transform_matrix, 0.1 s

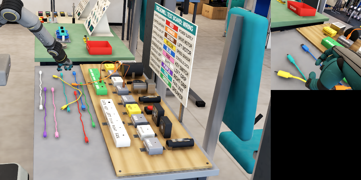R 457 114 861, -23 40 -89, 92 39 -6, 11, tips 14 23 90, 14 56 91, 5 36 62. Base. Camera 352 -1774 1542, 25 89 -38, 97 -24 7
matrix: -0.322 0.918 -0.230 0.457 0.828 0.391 0.401 0.114 0.458 -0.061 -0.887 0.861; gripper: 0.011; thumb: 0.014 0.023 0.090; index: 0.014 0.056 0.091; middle: 0.005 0.036 0.062
base: 0.000 0.000 0.000

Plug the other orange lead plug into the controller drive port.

matrix: -0.471 0.787 -0.399 0.506 0.723 0.603 0.337 0.059 0.506 -0.130 -0.853 0.868; index: 0.014 0.057 0.091; middle: 0.005 0.036 0.061
